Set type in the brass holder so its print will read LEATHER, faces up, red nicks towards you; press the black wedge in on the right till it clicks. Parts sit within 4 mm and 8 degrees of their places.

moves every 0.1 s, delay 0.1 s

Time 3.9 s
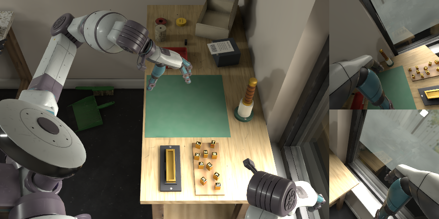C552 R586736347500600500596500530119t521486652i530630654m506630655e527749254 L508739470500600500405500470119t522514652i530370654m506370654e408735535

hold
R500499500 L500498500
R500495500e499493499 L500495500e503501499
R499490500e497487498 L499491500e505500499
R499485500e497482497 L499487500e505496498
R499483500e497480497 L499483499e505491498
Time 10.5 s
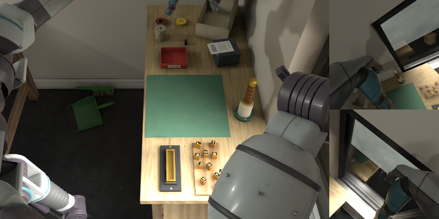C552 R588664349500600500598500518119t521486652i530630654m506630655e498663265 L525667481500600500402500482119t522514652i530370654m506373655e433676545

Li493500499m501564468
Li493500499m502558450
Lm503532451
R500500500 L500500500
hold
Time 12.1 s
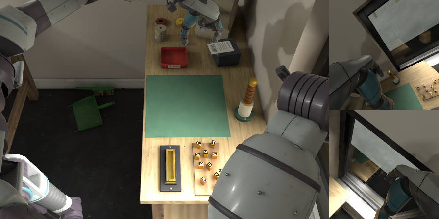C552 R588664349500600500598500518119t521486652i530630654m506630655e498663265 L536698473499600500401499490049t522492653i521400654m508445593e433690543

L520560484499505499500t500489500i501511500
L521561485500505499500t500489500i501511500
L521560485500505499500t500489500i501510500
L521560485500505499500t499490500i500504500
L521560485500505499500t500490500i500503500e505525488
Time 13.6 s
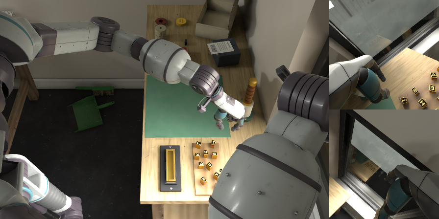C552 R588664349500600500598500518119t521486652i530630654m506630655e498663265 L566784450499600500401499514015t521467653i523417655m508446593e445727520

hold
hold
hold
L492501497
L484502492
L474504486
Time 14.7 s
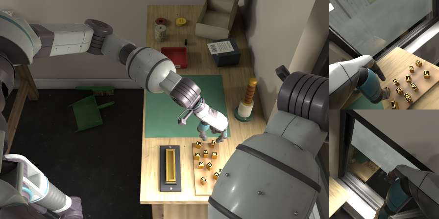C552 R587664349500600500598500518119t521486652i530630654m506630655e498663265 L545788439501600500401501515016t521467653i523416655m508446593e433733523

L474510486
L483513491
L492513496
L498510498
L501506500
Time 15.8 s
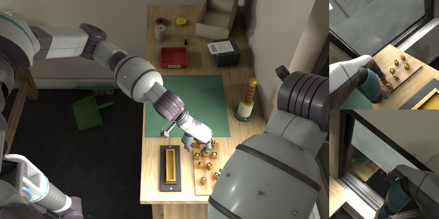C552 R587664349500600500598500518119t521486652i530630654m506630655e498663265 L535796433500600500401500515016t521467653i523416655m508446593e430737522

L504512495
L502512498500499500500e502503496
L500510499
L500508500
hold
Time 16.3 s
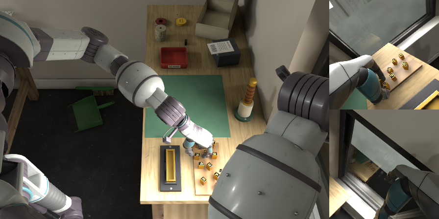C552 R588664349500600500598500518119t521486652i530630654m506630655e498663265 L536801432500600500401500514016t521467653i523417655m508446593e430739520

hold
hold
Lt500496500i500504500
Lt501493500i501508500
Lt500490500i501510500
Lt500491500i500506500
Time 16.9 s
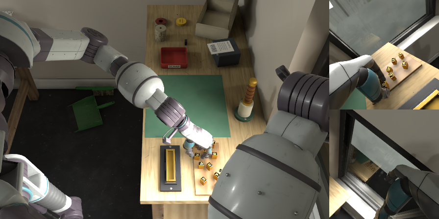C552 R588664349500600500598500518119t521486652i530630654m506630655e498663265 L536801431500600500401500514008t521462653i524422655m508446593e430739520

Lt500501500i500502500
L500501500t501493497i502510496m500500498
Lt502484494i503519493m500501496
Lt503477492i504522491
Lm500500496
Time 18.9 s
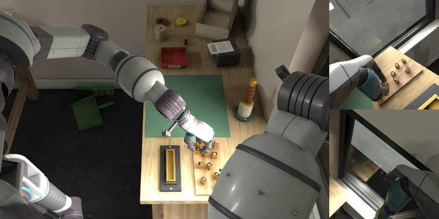C552 R587664349500600500598500518119t521486652i530630654m506630655e498663265 L536791431500600500401500514004t521460653i525426655m509445580e431736521

hold
L493495497500498500500
L484491493500495500500
L471490488500492499500e492506499
L463492484500490499500e489510497
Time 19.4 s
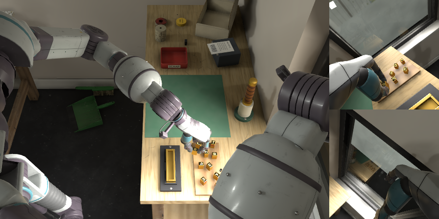C552 R588664349500600500598500518119t521486652i530630654m506630655e498663265 L529788429501600499400501507004t521460653i525426655m509445580e429738521

L461493483501490499500e490513494
L464495484501491500500e491514492
L470498486500492500500e493512493
L477500489500495500500t504478493m500499499
L486505494
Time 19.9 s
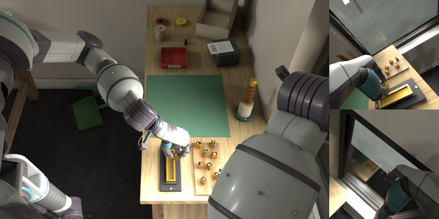C552 R587664349500600500598500518119t521486652i530630654m506630655e498663265 L512786421502600499400502492004t521460653i525426655m509444579e424744519

L495507497501499501500
L499505499
hold
hold
hold
L498501509500500499500
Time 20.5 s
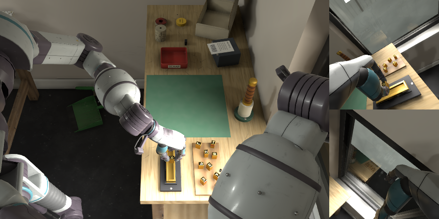C552 R588664349500600500598500518119t521486652i530630654m506630655e498663265 L511788420502600500400502491004t522460653i525426655m509444579e424745518

L497502519500499499500
L497503527500499498500
L498504529499500497500
L498507523499500496500
L498509514500500496500e485494511
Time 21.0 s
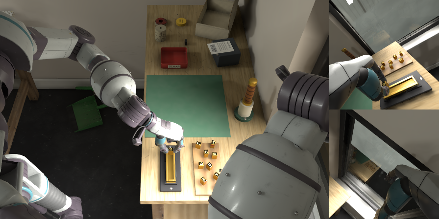C552 R587664349500600500598500518119t521486652i530630654m506630655e498663265 L509790432506600500401506490004t522460653i525426655m509444579e414740526

L498509506500500495500e489498505
L498508501500500495500e489502502
L498507499500500495500e491503500
L499505500
L499503501
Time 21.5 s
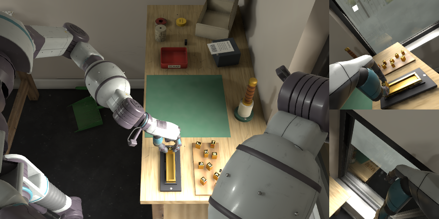C552 R587664349500600500598500518119t521486652i530630654m506630655e498663265 L509794434514599500401514491004t522460653i525426655m509444579e409741528

L500501500500500499500
hold
hold
L500502502
L500505503
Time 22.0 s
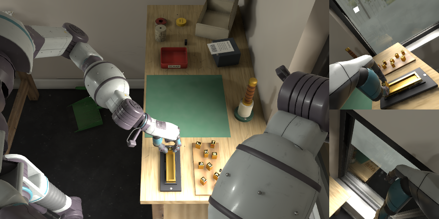C552 R588664349500600500598500518119t521486652i530630654m506630655e498663265 L509795434514599500401514491004t522460653i525426655m509444579e408741528

L500506503
L500505501
L500503500500500502500
L500501499500500504500
L502501500500500506500
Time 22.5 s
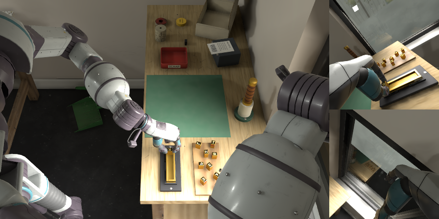C552 R587664349500600500598500518119t521486652i530630654m506630655e498663265 L509797435512599500401512491004t522460653i525426655m509444579e409741528

L503502500500500508500
L503503500500500507500
L503503501500500504500
L501503502500500502500
hold
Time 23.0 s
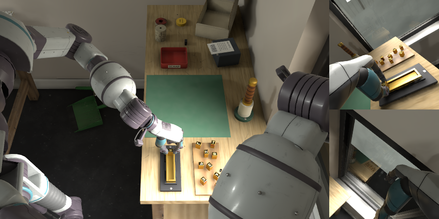C552 R588664349500600500598500518119t521486652i530630654m506630655e498663265 L510799435502600500400502491004t522460653i525426655m509444579e413741527

L500500502
L500500502t505478493i503521492
hold
hold
hold
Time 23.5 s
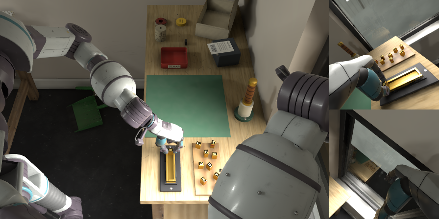C552 R588664349500600500598500518119t521486652i530630654m506630655e498663265 L510799436502600500400502491004t524460653i525426655m509444579e412740527

Lt501489497i501511497
Lt499500500i500501500
Li500499500
Lt500501500
hold
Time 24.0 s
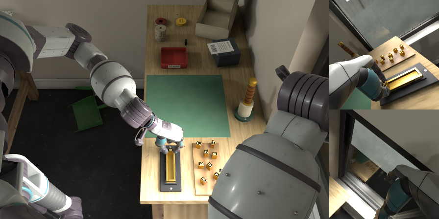C552 R588664349500600500598500518119t521486652i530630654m506630655e498663265 L510799436502600500400502491007t523462653i524423655m509444579e412740527

Lt500501500i500499500
Lt500504499i499495499m500500501
Lt500506499i499493499m500501506
Lt499504500i499495500m500500507
Lm500500507
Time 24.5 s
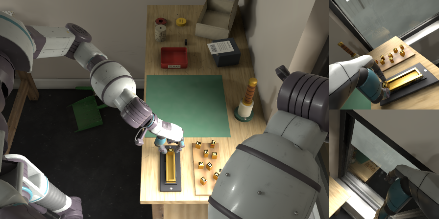C552 R588664349500600500598500518119t521486652i530630654m506630655e498663265 L510799436502600500400502491016t523467652i524417654m509445584e412740527

Lt499500501m500500504
Lm500500503
L500498500m500500503
L500495500
L501490500m500500502
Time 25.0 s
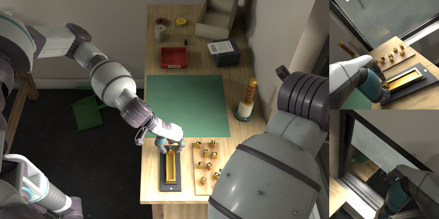C552 R588664349500600500598500518119t521486652i530630654m506630655e498663265 L510798436502600500400502491016t522467653i523417655m509445590e412740527

L502485500m500500502
L506483498500503500500i499500500
L513485496500508500500m500501502e514489504
L519490494500513501500
L523495493500517501500
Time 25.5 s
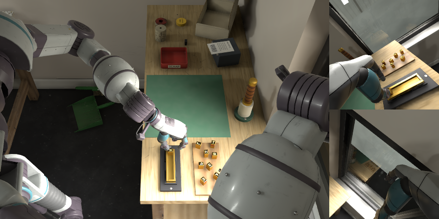C552 R587664349500600500598500518119t521486652i530630654m506630655e498663265 L515791434502600500400502501016t522467653i523416655m509446593e418736528

L525497491500518501500
L526498491500518500500
L526498491499518500500
L526499491499519500500
L526499491499519500500
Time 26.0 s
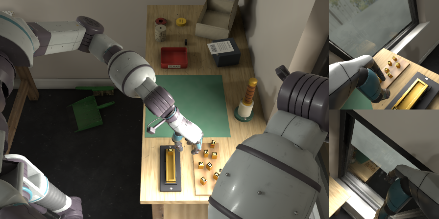C552 R587664349500600500598500518119t521486652i530630654m506630655e498663265 L528790429501600500406500534016t522467653i523416655m509446593e429731527

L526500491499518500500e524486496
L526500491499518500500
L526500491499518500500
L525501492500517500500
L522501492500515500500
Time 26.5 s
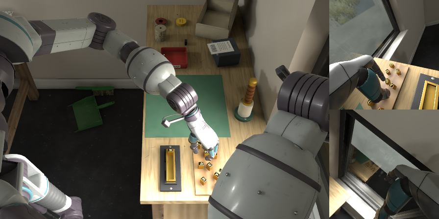C552 R588664349500600500598500518119t521486652i530630654m506630655e498663265 L542790425500600500422500563016t522467653i523416655m509446593e442724523

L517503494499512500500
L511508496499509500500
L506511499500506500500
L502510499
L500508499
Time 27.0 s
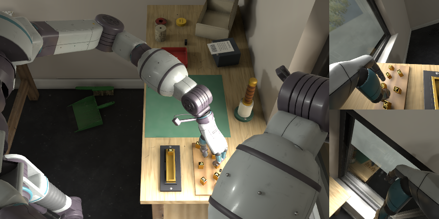C552 R588664349500600500598500518119t521486652i530630654m506630655e498663265 L547794423500600500433500574016t522467653i523416655m509446593e448724519

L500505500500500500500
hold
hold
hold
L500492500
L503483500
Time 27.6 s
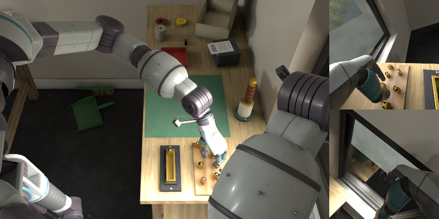C552 R588664349500600500598500518119t521486652i530630654m506630655e498663265 L547795423500600500433500574016t522467653i523416655m509446593e448724519

L514478501e510488499
L525478501e517487494
L533480502e521489489
L534484502e521492487
L528488501e517494488
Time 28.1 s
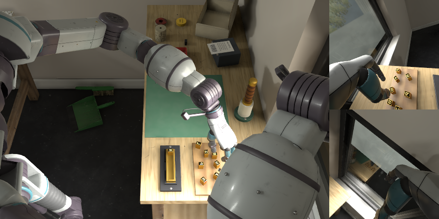C552 R587664349500600500598500518119t521486652i530630654m506630655e498663265 L558784423500600500433500574016t522467653i523416655m509446593e456719515

L519491501
L508496500
hold
hold
hold
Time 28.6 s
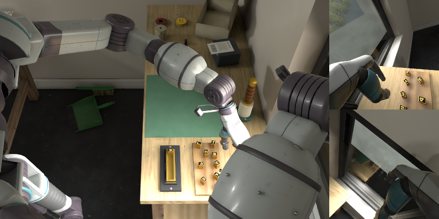C552 R587664349500600500598500518119t521486652i530630654m506630655e498663265 L565781423500600500433500574016t522467653i523416655m509446593e459718513

L496506501500501500500
L491512502500502500500
L485520503500503500500
L482523503500504500500
L482522503500504500500
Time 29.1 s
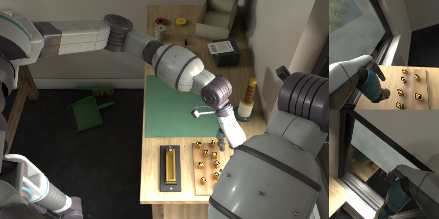C552 R588664349500600500598500518119t521486652i530630654m506630655e498663265 L560787424500600500435499576016t522467653i523416655m509446593e455721515

L486517502499503500500
L490513501499502500500
L494509500500502500500
L497505500
hold
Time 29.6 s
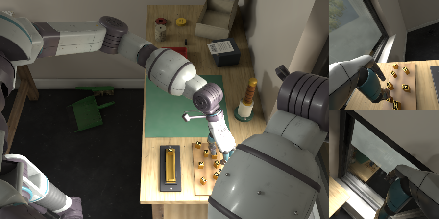C552 R587664349500600500598500518119t521486652i530630654m506630655e498663265 L554795425500600500439500579016t522467653i523416655m509446593e452723516

hold
hold
L499502496t499497500i500502500
L498505492500501500500t500494499i501506499m500500498
L499506493t500499500i500502500m500500501
L500506497m500500501
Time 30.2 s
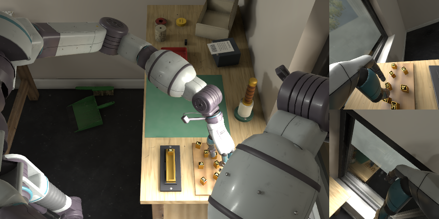C552 R587664349500600500598500518119t521486652i530630654m506630655e498663265 L554796423500600500440500580010t522463653i523420654m509446592e453724515

L500508500
L500511500i500499500e501501499
L500510500
L500508500
hold
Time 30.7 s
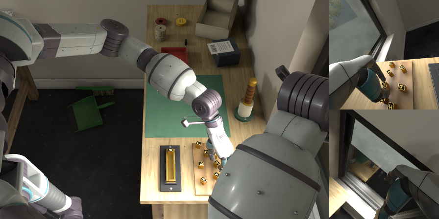C552 R588664349500600500598500518119t521486652i530630654m506630655e498663265 L554801423500600500440500580012t521465653i523419655m509446593e453726514

hold
hold
L500500500t500496500i500503500
Lt500494500i501507500
Li501510500
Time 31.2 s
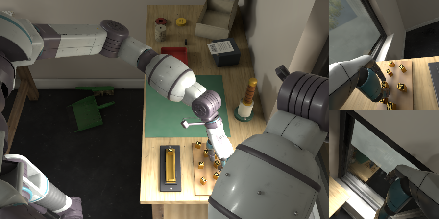C552 R587664349500600500598500518119t521486652i530630654m506630655e498663265 L554802423500600500440500580008t522462653i523421655m509446593e453726514

Lt500495500i501505500
Lt500495498i500504498m500500499
Lt501486495i502511495m500500496
Lt502478492i503520492
Lt503477492i504522492m500500496
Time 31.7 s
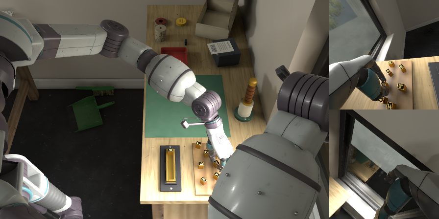C552 R588664349500600500598500518119t521486652i530630654m506630655e498663265 L554802423500600500440500580003t521459653i524424654m509446590e453726514

Lm500500496
Lm500500496
Lm500500496
Lm500500496
hold
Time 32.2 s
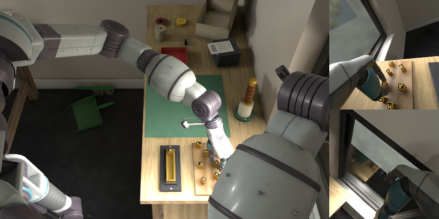C552 R588664349500600500598500518119t521486652i530630654m506630655e498663265 L554802423500600500440500580003t521459653i524425654m509445584e453726514

Lt503479493m500500496
L500498500
L500496500
L500491500m500499498
L500487500
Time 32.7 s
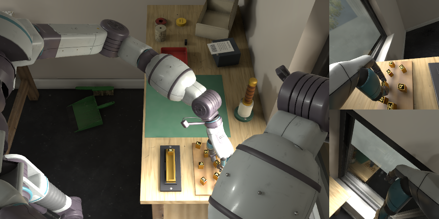C552 R588664349500600500598500518119t521486652i530630654m506630655e498663265 L554800423500600500440500580003t521459653i524425654m509445579e453725514

L500482500
L500478500
L500481500
L500490500
hold
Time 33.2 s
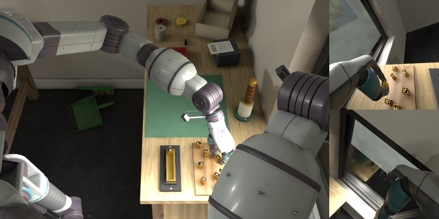C552 R587664349500600500598500518119t521486652i530630654m506630655e498663265 L554791423500600500440500580004t521459653i524425654m509444578e453722516

hold
hold
hold
L496497501500496500500
L490494501499492500500
L482494503499488499500
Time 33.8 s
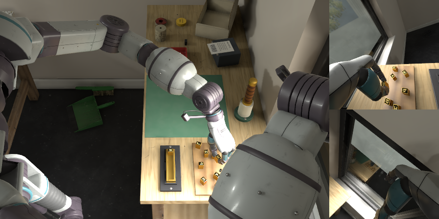C552 R588664349500600500598500518119t521486652i530630654m506630655e498663265 L553790423500600500437500578004t521459653i524425654m509444578e451722518

L476496504498485498500
L472497505498483498500
L470497505498483498500
L470498504499483498500
L470499504499482498500
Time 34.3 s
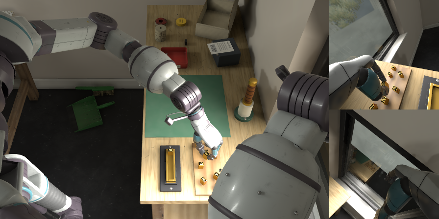C552 R587664349500600500598500518119t521486652i530630654m506630655e498663265 L539788426504600497417505556004t521459653i524425654m509444578e436727526

L470499504499482498500e471512507
L469499504499482498500e472512505
L470499505499482498500e473514503
L469501504500482498500e474517500
L470501504500482498500t504479493e476517498
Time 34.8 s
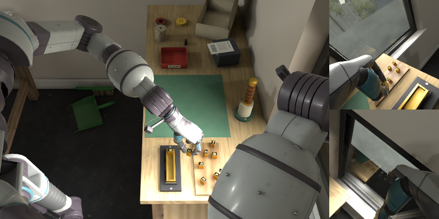C552 R587664349500600500598500518119t521486652i530630654m506630655e498663265 L523788428509600496404510526004t522459653i524425654m509444578e420734529

L471501504500482498500e478516496
L474506504501483498500
L478509503501486499500
L486512501501489499500
L494515500501493499500
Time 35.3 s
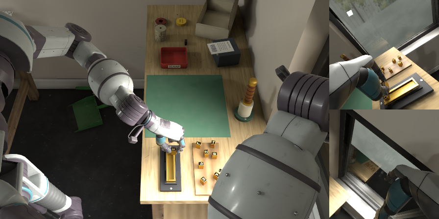C552 R587664349500600500598500518119t521486652i530630654m506630655e498663265 L510789430514599498401514496004t522459653i524425654m509444578e410742526

L498515499501496500500
L500512499
L500507500
hold
hold
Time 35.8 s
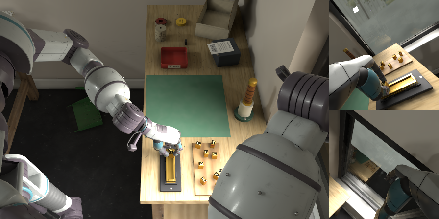C552 R588664349500600500598500518119t521486652i530630654m506630655e498663265 L509795430514599500401514491004t522459653i524425654m509444578e409745524

hold
L498501501
L497503502500501500500
L498504502
L499504501500500501500
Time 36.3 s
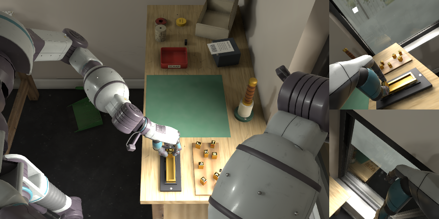C552 R588664349500600500598500518119t521486652i530630654m506630655e498663265 L509796431514599500401514492004t522459653i524425654m509444578e408745525

L500503500500500502500
L500501500500500504500
L501502500500500506500
L503503500500500508500e513497499
L503505500500500507500
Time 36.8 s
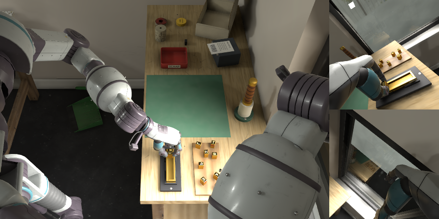C552 R587664349500600500598500518119t521486652i530630654m506630655e498663265 L509797431506600500401506492003t522458653i524424654m509444578e411744524

L502506501500500505500
L501502501
L500499502
L500500502
L500500502
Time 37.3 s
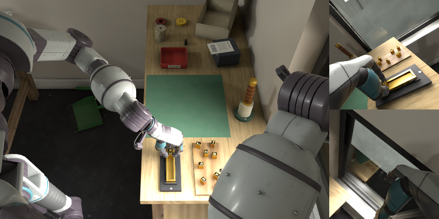C552 R587664349500600500598500518119t521486652i530630654m506630655e498663265 L509799431502600500400502492004t523459653i524424654m509444578e413744524

hold
hold
hold
hold
L500500500t501489497i501511497
Lt500501500i500501500
